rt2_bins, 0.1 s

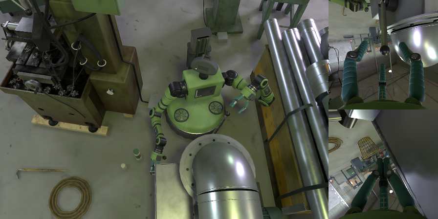R 561 -510 400, 76 -49 -42, 54 84 1, 3. L 395 85 845, 42 -79 -46, 76 58 -30, 74. Camera 1004 -455 2234, -45 7 -89, 21 98 -3

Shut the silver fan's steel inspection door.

0 128 130 128 128 128 128 239 128 128 128 128 128 128 70
